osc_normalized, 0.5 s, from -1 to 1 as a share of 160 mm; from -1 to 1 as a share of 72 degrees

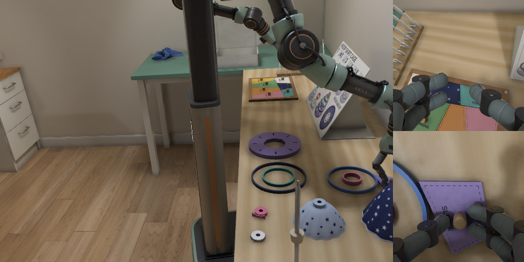R 387 -468 806, 0 0 -100, 92 -39 -1, 20, tips 0 -18 145, 12 18 146, -12 18 146. L 303 366 1002, 63 23 -74, 4 -96 -27, 23, tips 0 21 146, 12 -19 146, -12 -20 146. Base. Camera -203 -1382 1469, 3 90 -43, 99 -8 -10

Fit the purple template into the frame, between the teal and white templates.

[-0.004, 0.001, -0.016, 0.004, 0.003, 0.000, 0.95, 0.000, 0.035, 0.002, 0.000, -0.034, 0.003, 0.000, -0.034, 0.003, -0.002, 0.001, 0.000, 0.000, 0.000, 0.000, 0.63, 0.000, 0.000, 0.000, 0.000, 0.000, 0.000, 0.000, 0.000, 0.000, 0.000, 0.000, 0.000]
